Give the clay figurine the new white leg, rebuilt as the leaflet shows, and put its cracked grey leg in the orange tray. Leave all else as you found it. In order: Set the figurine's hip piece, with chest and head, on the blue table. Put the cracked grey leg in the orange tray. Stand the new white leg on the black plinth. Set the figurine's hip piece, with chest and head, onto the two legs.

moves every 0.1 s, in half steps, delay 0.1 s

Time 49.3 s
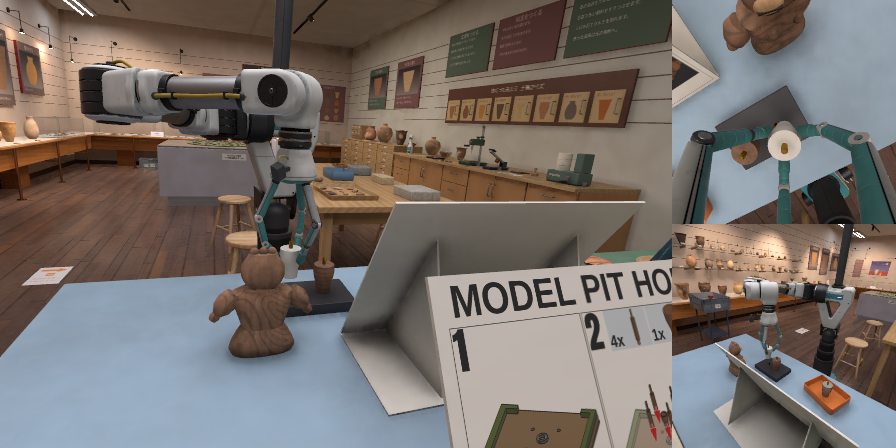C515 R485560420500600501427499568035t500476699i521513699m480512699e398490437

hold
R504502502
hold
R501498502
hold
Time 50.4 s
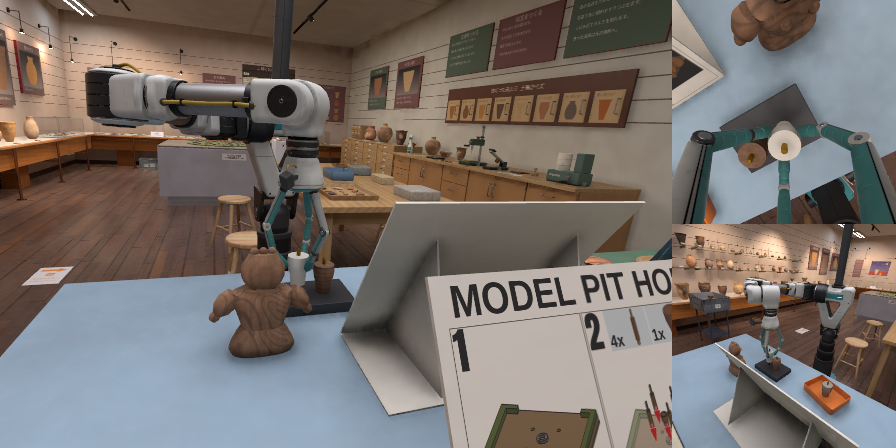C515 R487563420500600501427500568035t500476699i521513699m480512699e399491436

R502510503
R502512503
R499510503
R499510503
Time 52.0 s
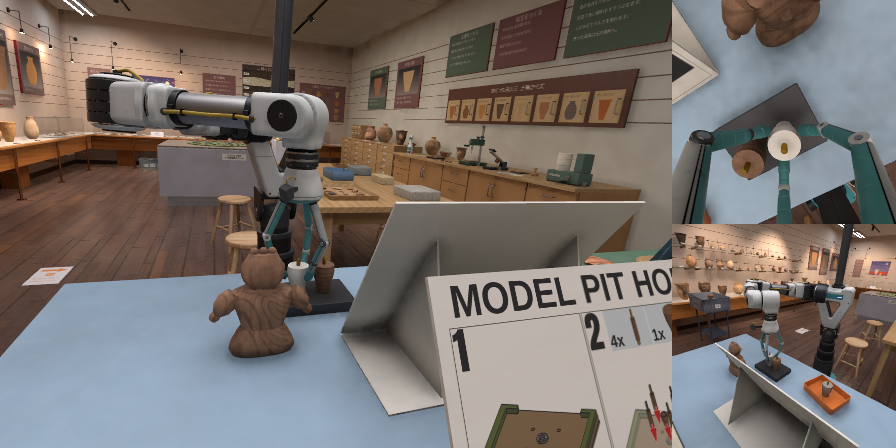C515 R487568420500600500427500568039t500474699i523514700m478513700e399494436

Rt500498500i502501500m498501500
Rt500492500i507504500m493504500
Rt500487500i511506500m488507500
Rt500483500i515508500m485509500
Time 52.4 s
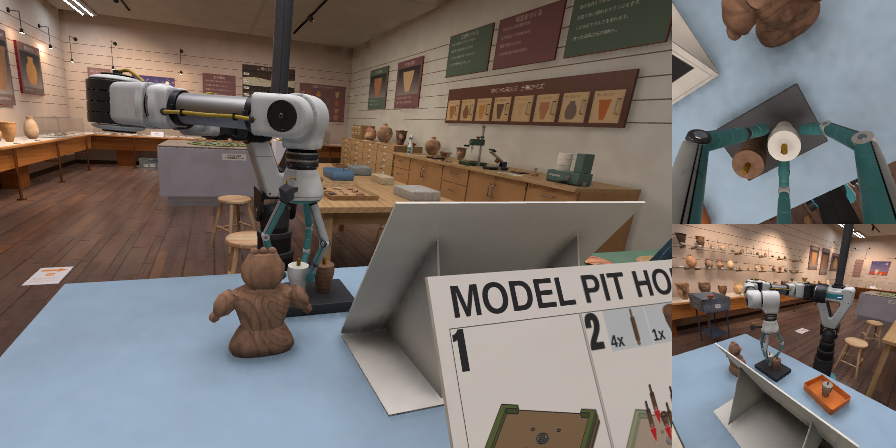C515 R487568420500600501427500568050t500468699i527516700m474515699e399494436

Rt500484500i514508500m485508500
hold
hold
hold
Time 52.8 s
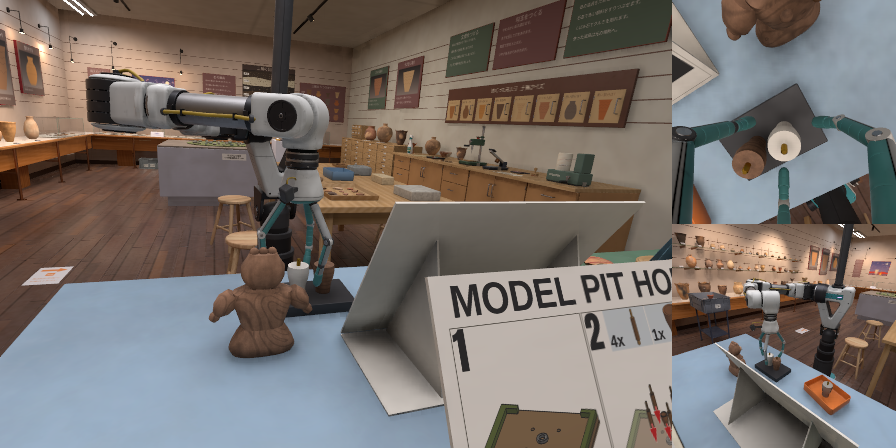C515 R487568420500600501427500568086t500450699i543525700m457524699e399494436

hold
R499490503
R499478503
R499456503
R502434503
R501410497501506502500
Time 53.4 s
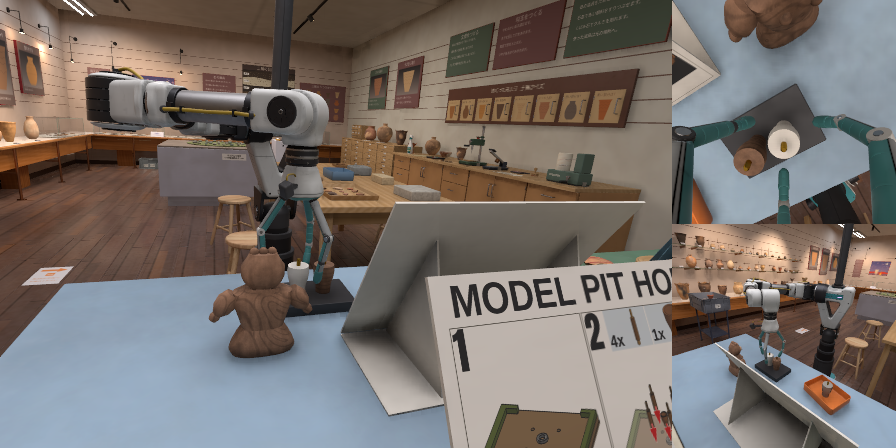C515 R487566420500600500427500568087t500450699i543525700m457525699e399493436

R498392485501518502500
R490388464501528502500
R482398438500536500500
R477414414500538500500
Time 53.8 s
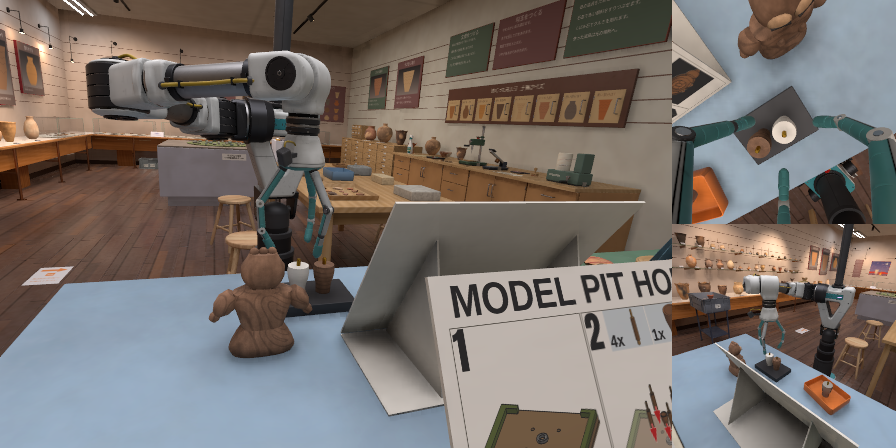C515 R486551418500600501432499573087t500450699i543525700m457525699e400487437

R472430398498540501500e509470504
R471442387498538501500e518468503
R469448384498538501500e526476501
R471456387497536499500e532478500
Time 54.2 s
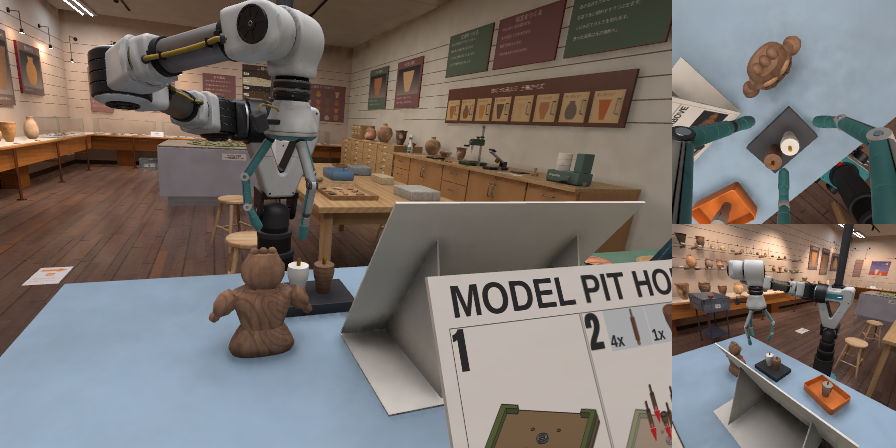C515 R482539403500600501448499586087t500450699i543525700m457525699e402481437

R472468398498534501500e535486500
R477486418497528502500e531498498
R484504445497520502500e521508497
R492512470497514499500e510508497
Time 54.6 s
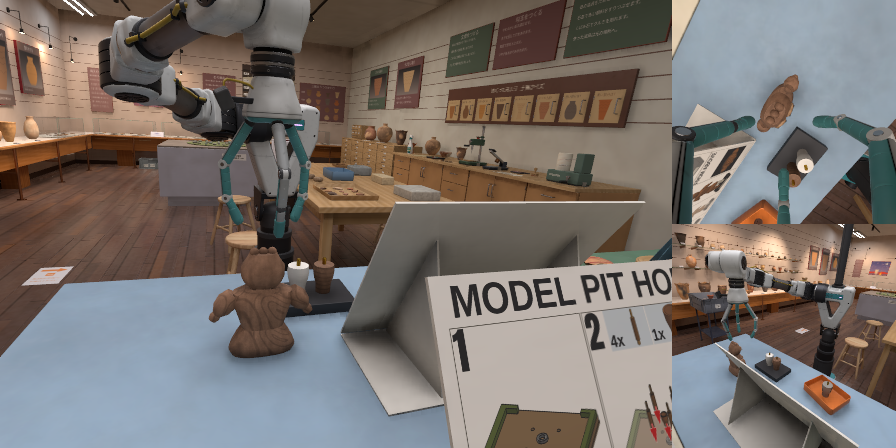C515 R478534386500600501465499594087t500450699i543525700m457525699e407478437

R496510486497508499500e503506498
hold
hold
hold
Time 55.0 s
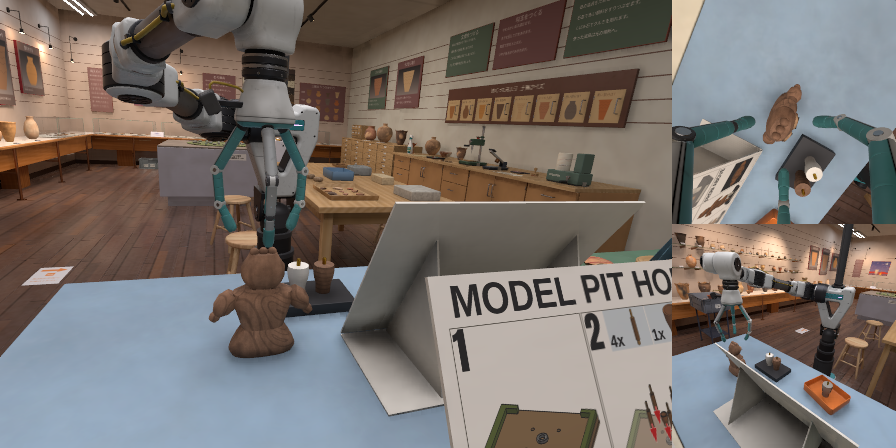C515 R476536382500600500471500596087t500450699i543525700m457525699e408479437

hold
hold
R500512504
R502532503
R502562503500498500500
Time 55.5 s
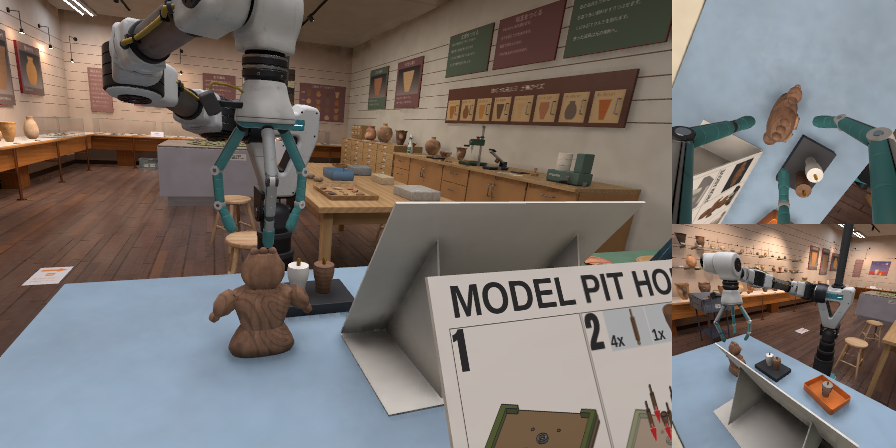C515 R476536381500600500471500596087t500450699i543525700m457525699e407479437

R501588502
R499610503
R500624504
R500630504
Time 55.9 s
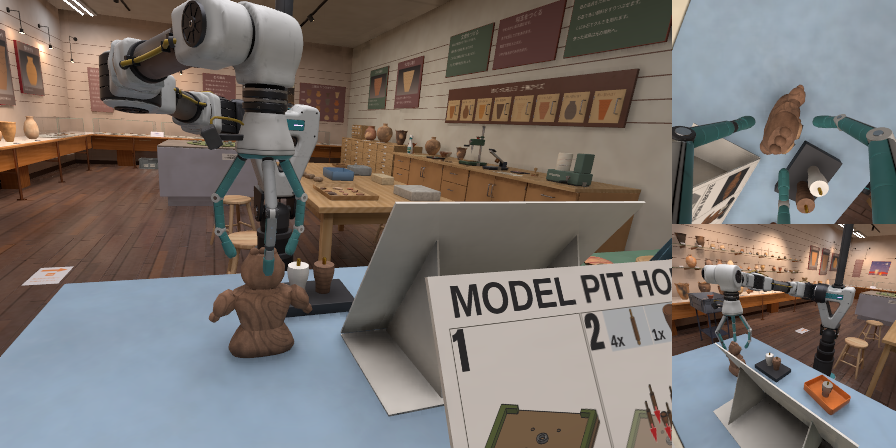C515 R476548381500600500470500595087t500450699i543525700m457525699e406485436

R500628504
R499612503
R501590502
R502566503
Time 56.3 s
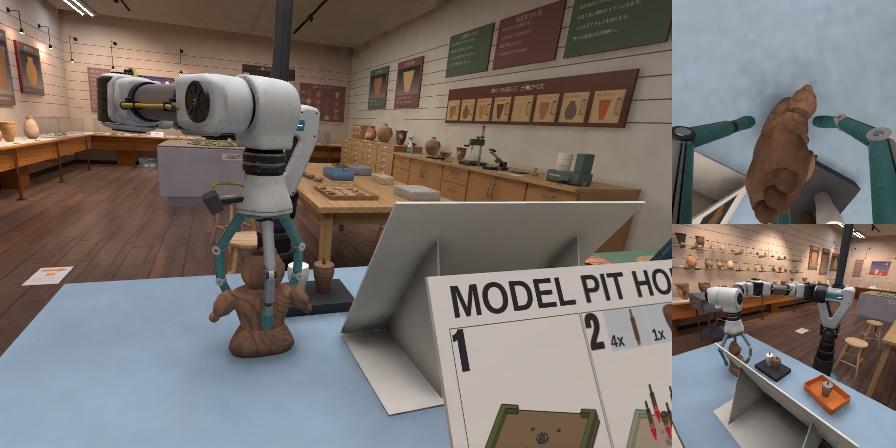C515 R476568382500600500470500595087t500450699i543525700m457525699e405494435

R502546503
R500528504
hold
hold
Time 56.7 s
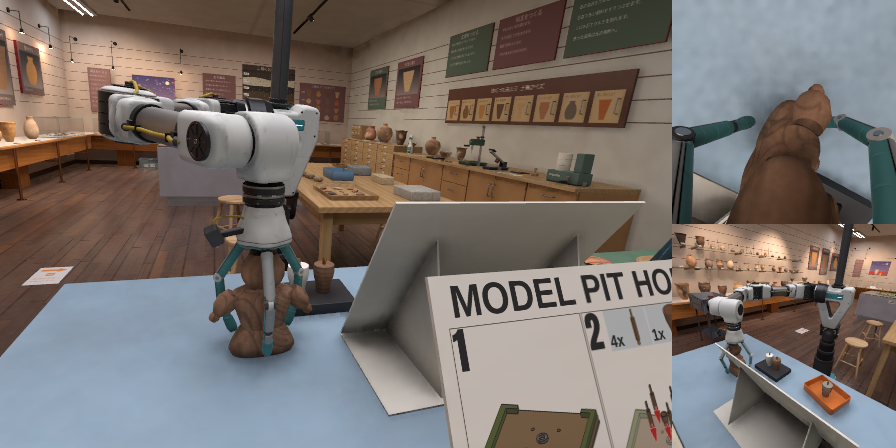C515 R477578382500600500470500595087t500450699i543525700m457525699e405498435

hold
hold
Rt500503500i498498500m503499500
Rt500508500i493496500m507496500
Rt500512500i490494500m511494500
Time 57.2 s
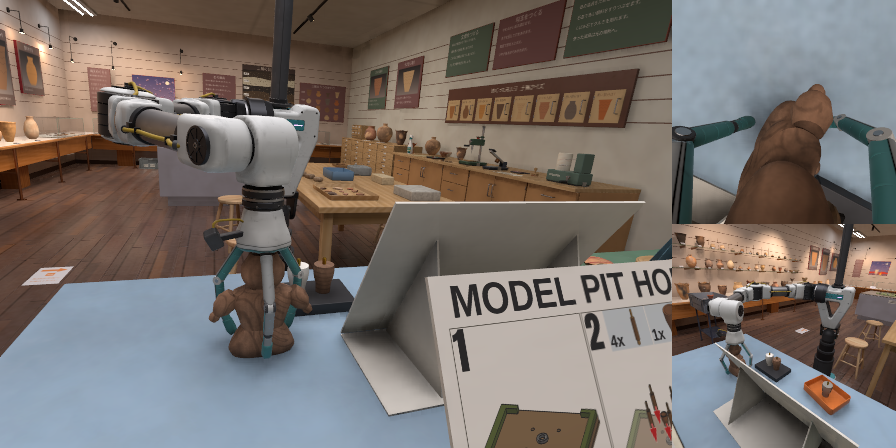C515 R476579382500600500470500595087t500450699i543525700m457525699e405499435

Rt500512500i490494500m510494500
R501496502t500512500i490494500m510494500
Rt500501500i499499500m501499500
Rt500509498i488492497m511493497
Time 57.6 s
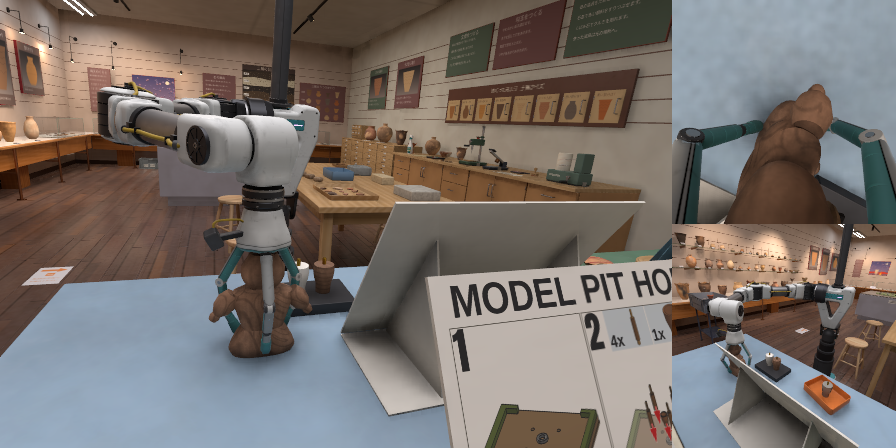C515 R476578382500600500470500595063t500463700i533520700m467520700e404499435

Rt500518495i476485493m523485493
Rt500526493i468480489m531480490
Ri473480491m526480492
R501498502t500526494i480479493m521479493
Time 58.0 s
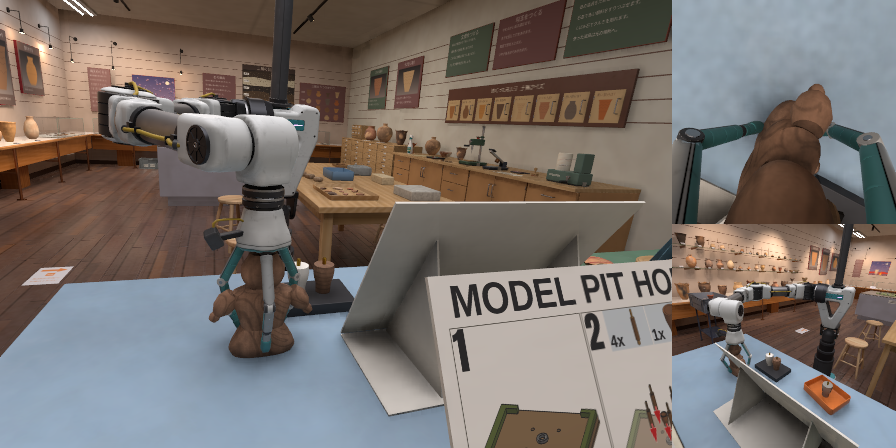C515 R476578382500600500470500595054t500463699i524520698m475520698e405499435

Ri483477493m518478493
Rt500525494i484476493m518477493
hold
Ri484476493m516477493
hold
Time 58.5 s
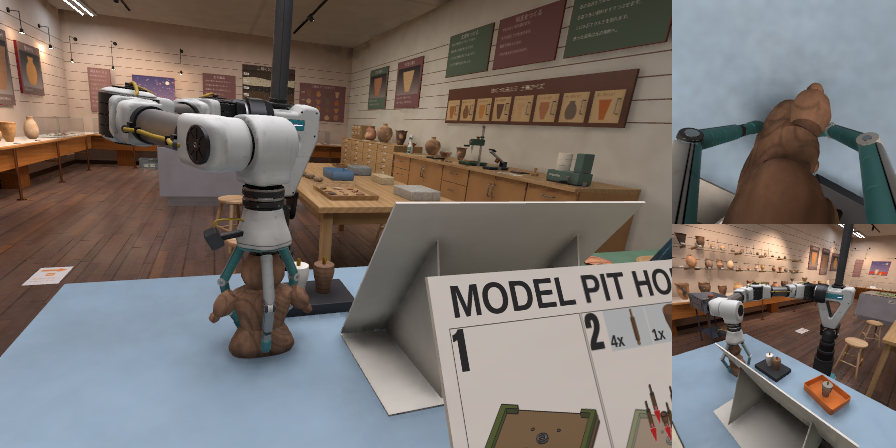C515 R476578382500600500470500595053t500462699i524519698m476519698e405499435

R499494503i485476494m515477494
R499492505
R499486505i487476494m513477494
R499478505
R500470504i488477494m513478494
R503464505
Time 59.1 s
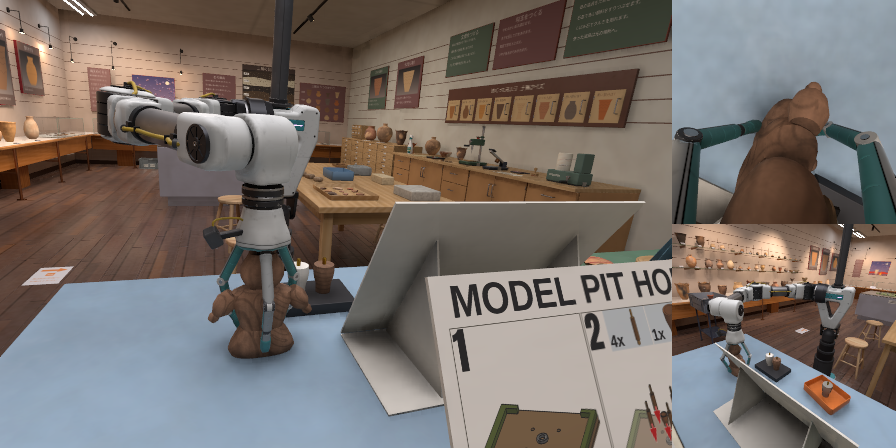C515 R476578382500600500470500595053t500460699i525517698m476517698e404498435

R503462505i489477494m511478494
R502458503
Ri490478494m509477494
R500478504
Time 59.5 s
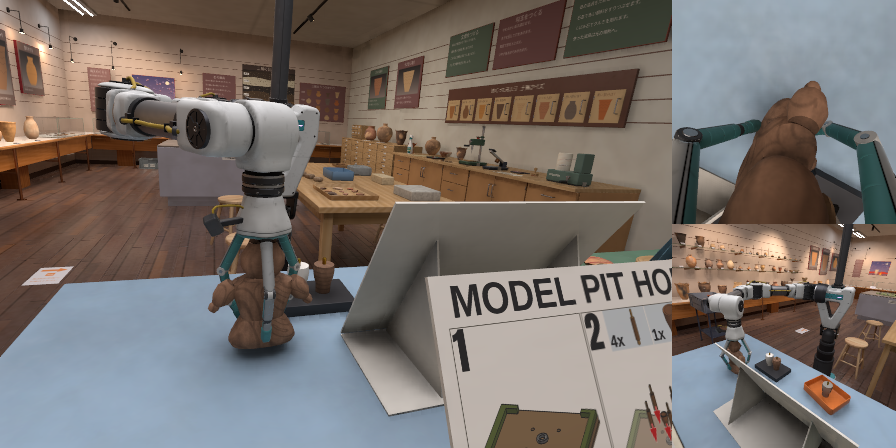C515 R476573382500600500470500595053t500460699i525516698m476516698e404496435

R500488504t500529493i491478494m508477494
hold
hold
hold
R505486516
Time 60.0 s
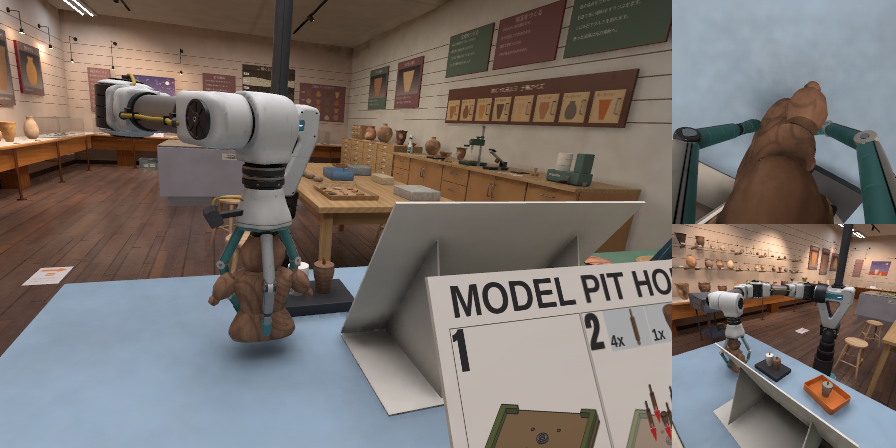C515 R476571382500600500470500595054t500459699i525515698m475515698e404495435

R510476529
R518462550
R524448569
R531436588
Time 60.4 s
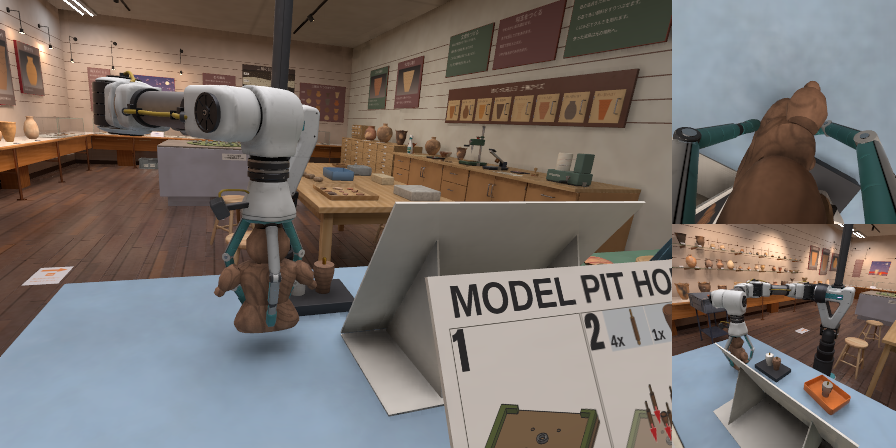C515 R478568386500600500470500595054t500459699i525515698m475514698e403494436

R536428604501502502500
R541422613e498466504
R543420616e506462503
R543422616e511464503
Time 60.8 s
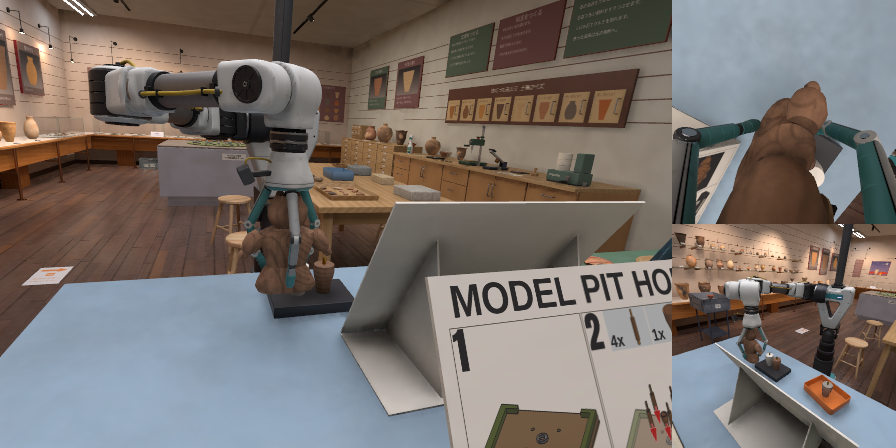C515 R484558402500600500471500596054t500459699i525515698m475514698e401490436

R540428616503502501500e517468502
R538454608e514480501
R531484593
R522510566
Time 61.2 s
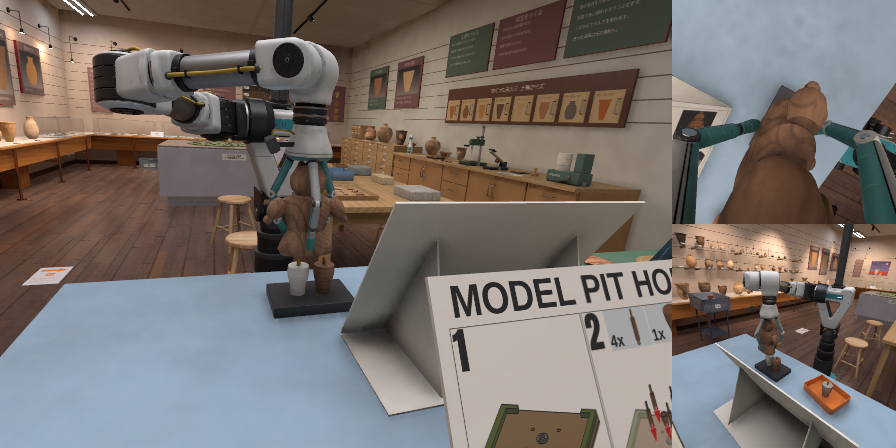C515 R490549419500600500472499596054t500459699i525515698m475514698e403484436

R513524539
R506520518
hold
R500500504
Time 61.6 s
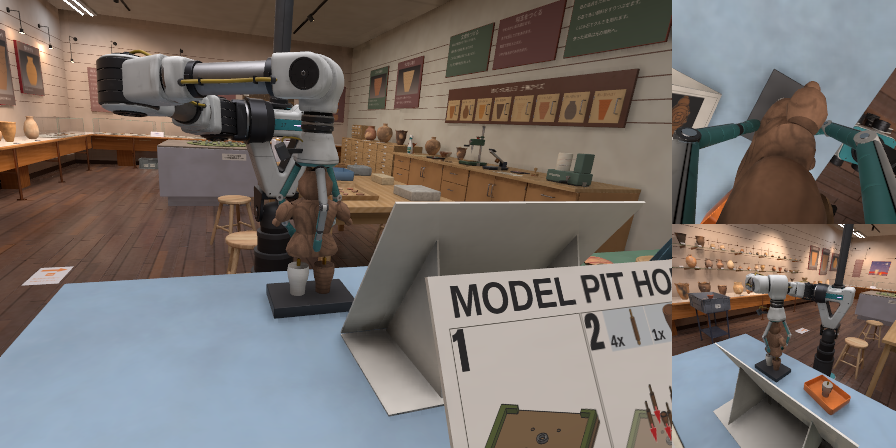C515 R493552425499600501472499596054t500459699i525515698m475514698e405485436

hold
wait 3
R501496502
R502500499500502500500
R502504499
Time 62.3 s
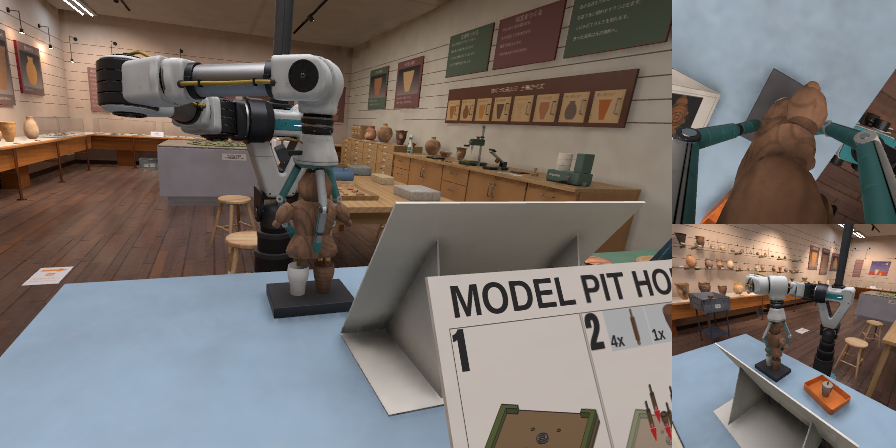C515 R492553425500600501472499596054t500459699i525515698m475514698e405486436

R500506500
R501508502
R500508504
R500510504
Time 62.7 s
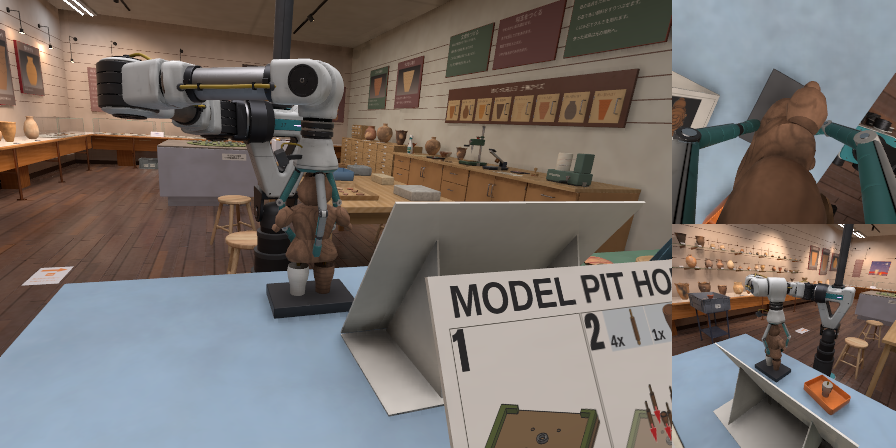C515 R493555424500600502473498596054t500459699i525515698m475514698e405487436

R500510504
R501510502
R501508502i492479496
hold
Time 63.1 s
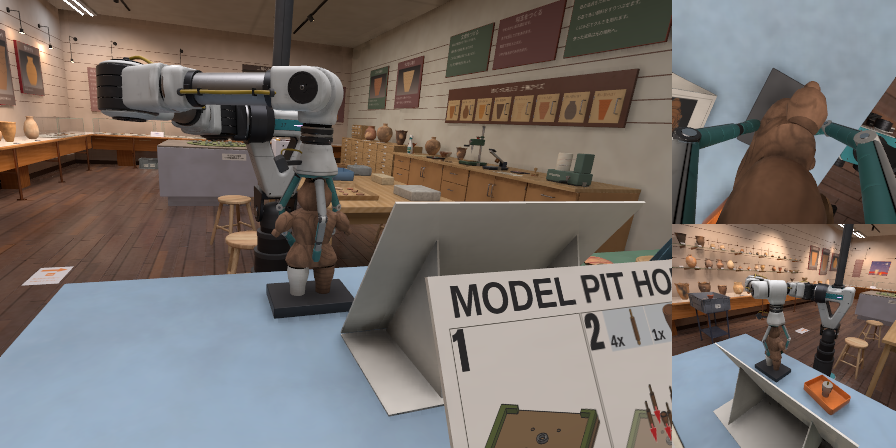C515 R492557425500600502473498596054t500459699i525515698m475514698e405488436

hold
hold
hold
R502500503t500523495i494484496m507485496
Rt500508499i498495499m502495499
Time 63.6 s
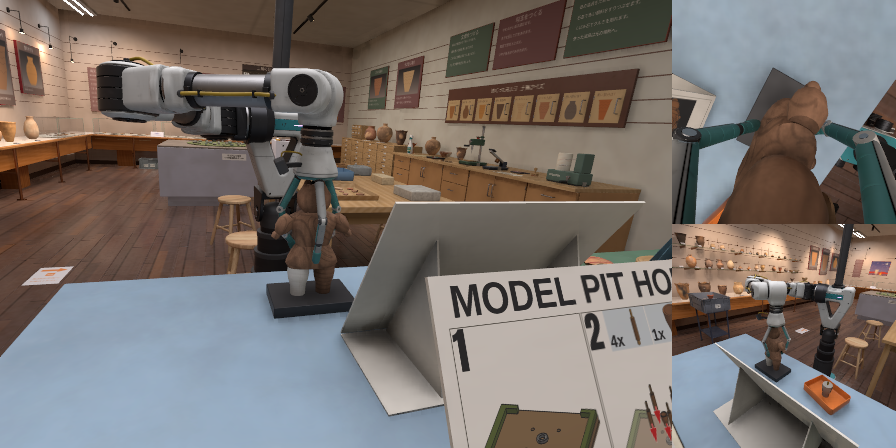C515 R492558424500600502473498596054t500459699i525515699m475515698e405488436

Rt500499500i501500500m499500500
Rt500499500i501501500m498500500
Rt500498500i502501500m498500500
Rt500498500i502501500m497500500
Rt500495500i507503500m493503500
Rt500489501i516508501m482509501
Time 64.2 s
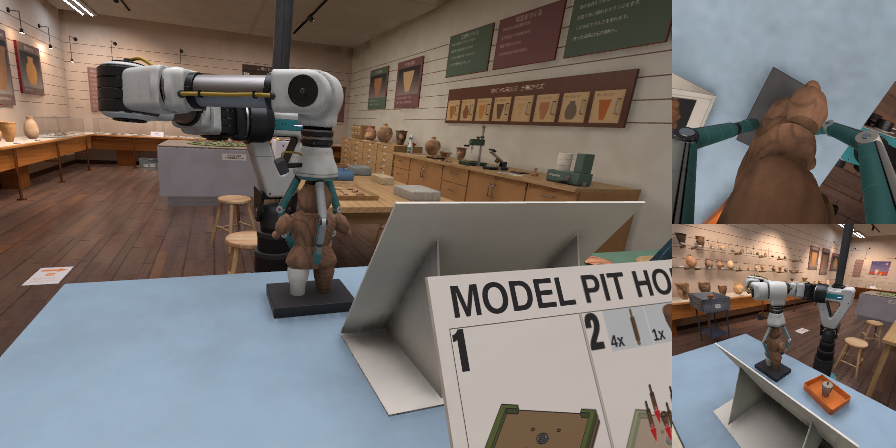C515 R493558425500600502473498596059t500456699i527517699m473516698e405488436

Rt500485501i519510501m481511501
Rt500489500i515508500m485509500
Rt500496500m494504500
Rt500501500
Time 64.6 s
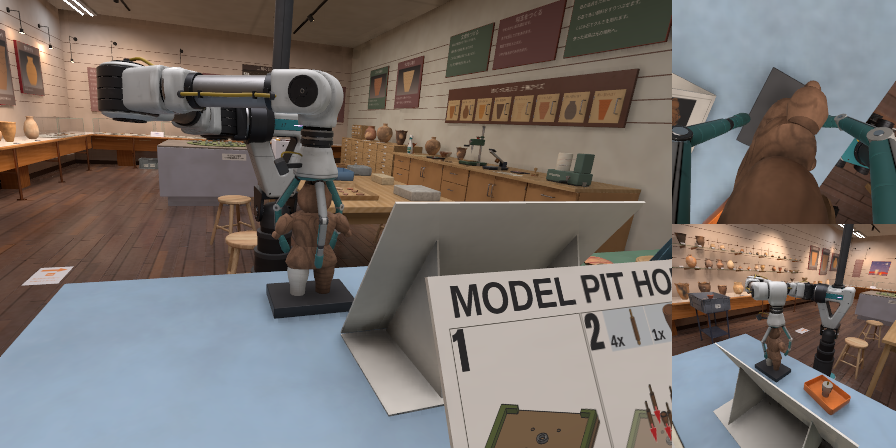C515 R493558425500600502473498596098t500441700i546527700m453527699e405488436

R499494503t500504500
R499482503t500503500
R499464503
R501436502
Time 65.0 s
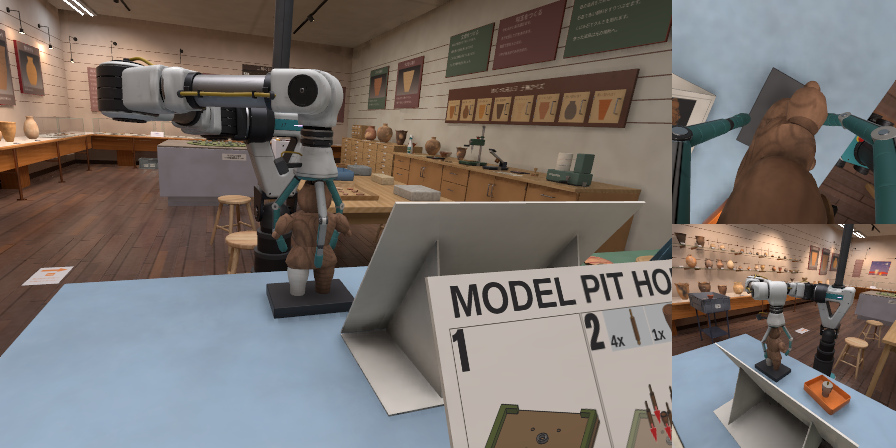C515 R492558425500600502473498596100t500443700i549528699m452528699e405488436

R502412503
R502386503
R500370504
R500358504e510434513
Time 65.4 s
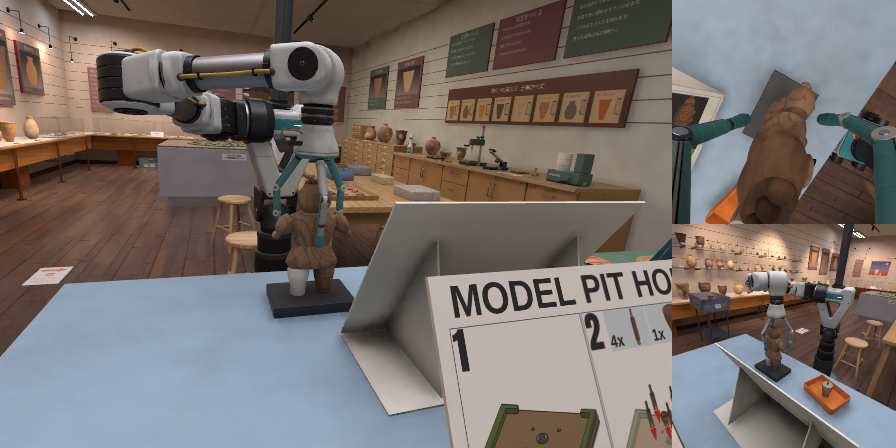C515 R493547424500600501473499596100t500444700i549528699m452528699e405484436

R501354506
R498356517e512420521
R494362529e504416526
R488380547e490414531
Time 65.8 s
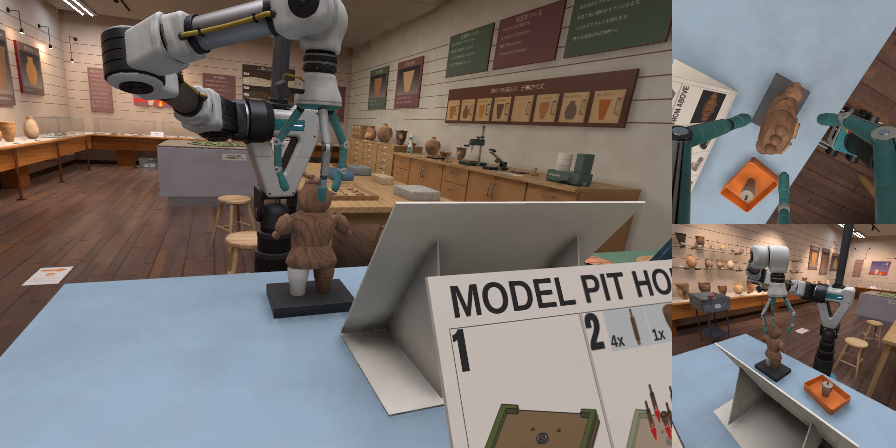C515 R493525425500600502473499596100t500444700i549528699m452528699e407473438

R483404561e485426530
R484434563e483450522
R486458555e483470515
R491478536
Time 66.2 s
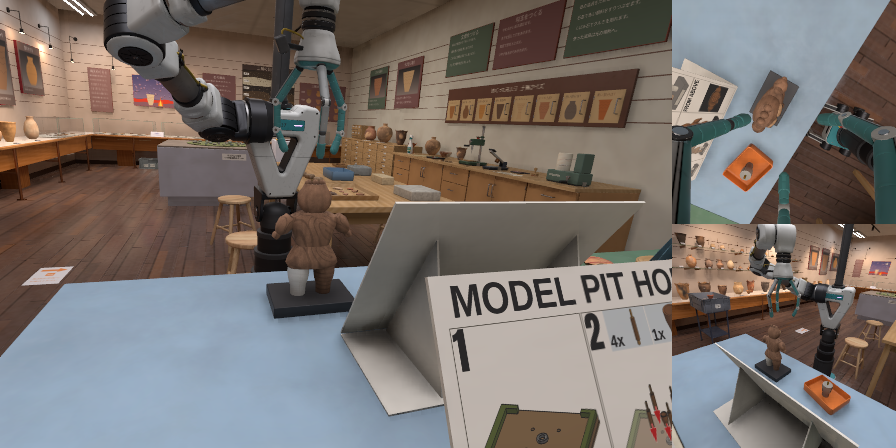C515 R490508432500600501473499596100t500444700i549528699m452528699e406460443

hold
hold
hold
hold
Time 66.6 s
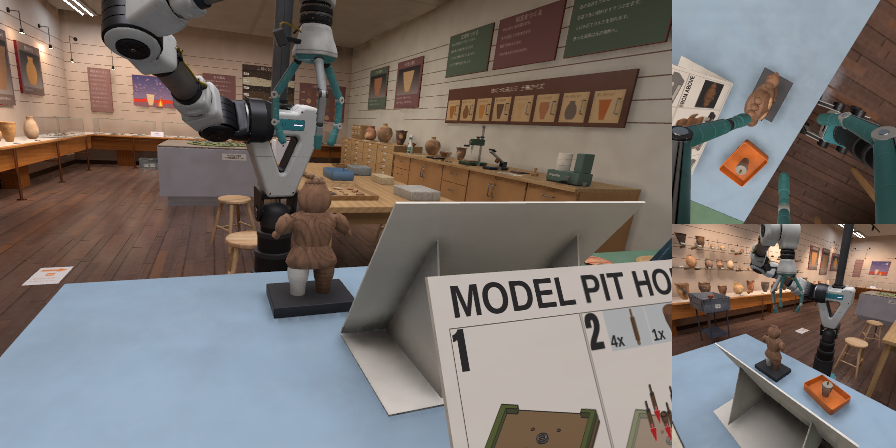C515 R489506436500600501473499596100t500444700i549528699m452528699e405458444

hold
hold
hold
hold
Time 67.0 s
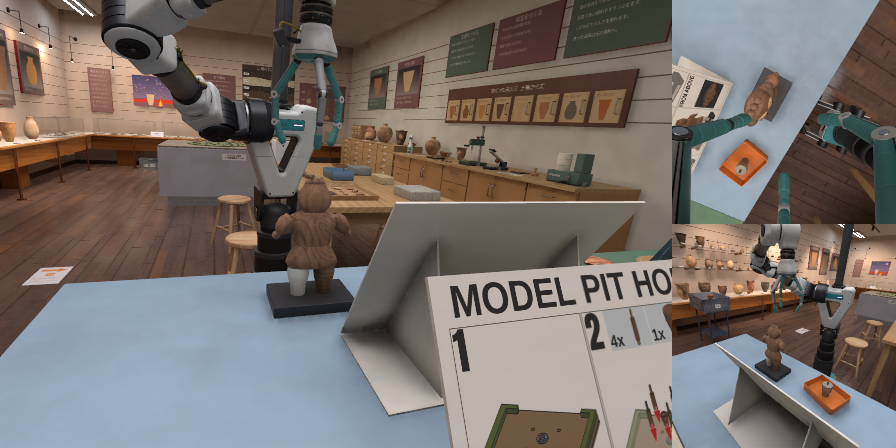C515 R489506437500600502473498596100t500444700i549528699m452528699e405458444

hold
hold
hold
hold
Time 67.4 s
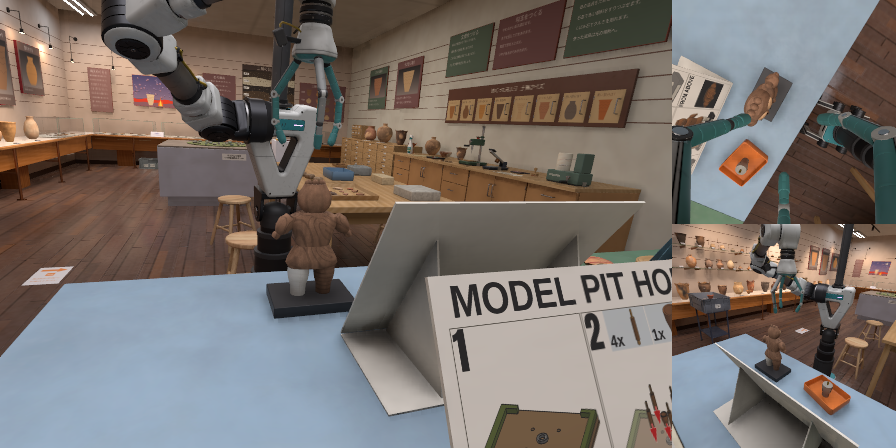C515 R489506437500600502473498596100t500444700i549528699m452528699e405458444

done
